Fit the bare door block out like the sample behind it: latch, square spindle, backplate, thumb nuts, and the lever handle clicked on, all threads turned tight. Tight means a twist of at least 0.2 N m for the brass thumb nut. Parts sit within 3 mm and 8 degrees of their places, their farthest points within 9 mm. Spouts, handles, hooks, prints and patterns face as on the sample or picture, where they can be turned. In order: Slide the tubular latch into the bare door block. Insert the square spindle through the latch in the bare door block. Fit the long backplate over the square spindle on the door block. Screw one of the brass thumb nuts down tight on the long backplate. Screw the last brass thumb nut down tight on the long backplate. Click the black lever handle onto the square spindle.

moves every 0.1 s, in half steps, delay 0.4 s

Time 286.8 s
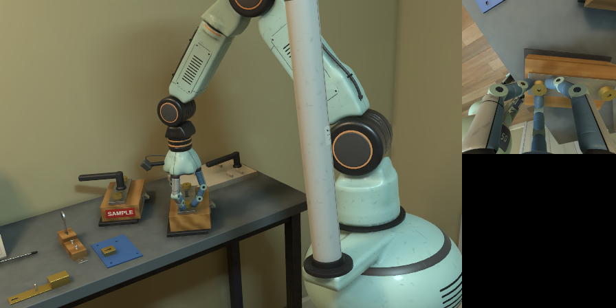C521 R459643550499600499537501593023t500481647i517510647m483510647e511514527

R500498500500554500500i471488481m525482482
R500498500500554500500t500521488i470488480m524481481
R500498500500554500500t500522487i468490479m524478480
R499498502500554500500t500522488m522476481
R499498502500554500500i466494479m520474481
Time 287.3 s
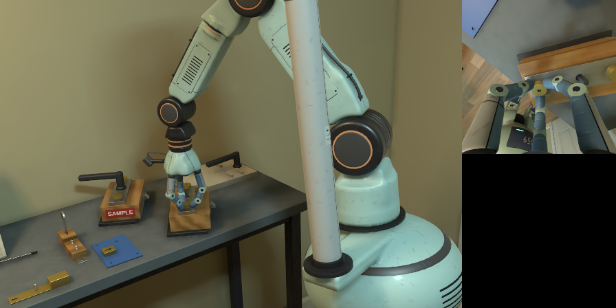C521 R459643550499600499569501572019t500483646i517506646m487511646e511514527

R502498501500554500500i467496481m519472481
R501498498500554500500i469499483m519470480
R502498496500554500500i469501483m517468480
R503498497500550500500t501521488i470504484m515466480
R503496493498532499500t501519489i473507487m513464481
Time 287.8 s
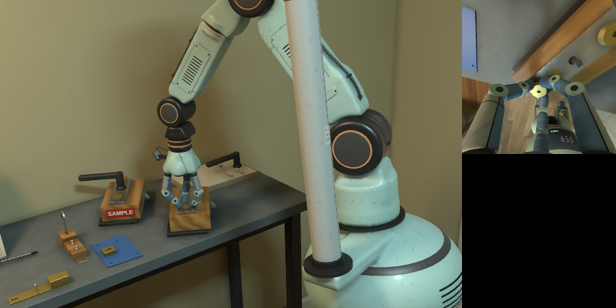C521 R459643550499600499595501530018t500483645i516500644m490516645e510514528

Rt501518490i476511489m511464482
R502498492501502498500t501517491i477513491m510465484
Rt501516491m510466484
Rt501516491i479512492m510467485
Rt501516491m510467485
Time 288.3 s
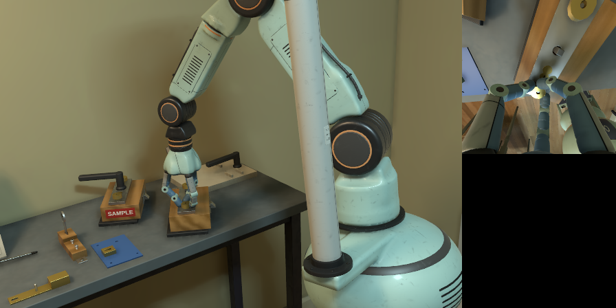C521 R459643551499600499600501492016t500484645i512497643m492518645e511514528

Rt501519490i479505490m511467484
R497498497t501518491i487495492m513473485
R497496497t500507497i501496500m505493497
R499492497t500500499i509495503m499502500
R498486499t500498499i511496503m496503500
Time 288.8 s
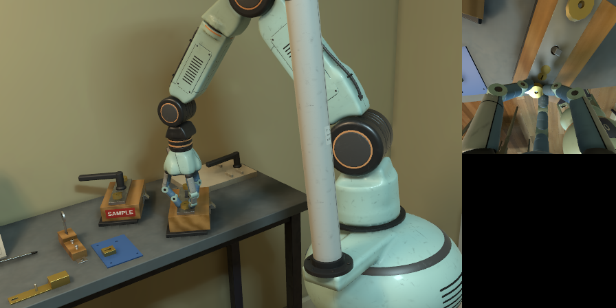C521 R459643550499600500600501492018t500481646i503514642m490514645e511514528

R498478499t500497499i511498502m494503500
R500474500t500495500i515501502m490502501
R500476500t500496501i512502502m491498501
R500484500m493497501
Rm496496501
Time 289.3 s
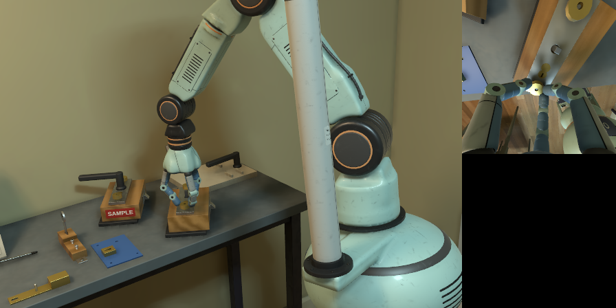C521 R459641550499600500600501492021t500479646i508512644m489516645e511513527

Ri502500501
hold
R500502500500498500500
R500500500500490500500
R500500500500474500500
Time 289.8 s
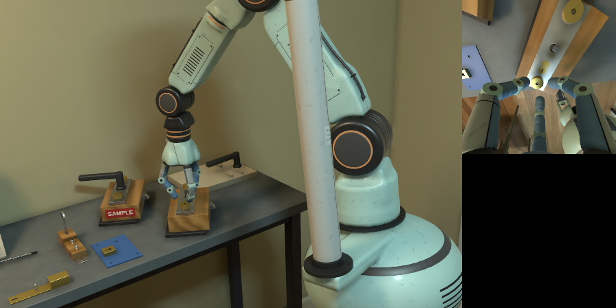C521 R459637550499600500600501492035t500474647i521513646m479514646e514511526

R499500497500440500500
R499502497500410500500
R499500497500396500500
R499500497499394502500
R499500497499394502500
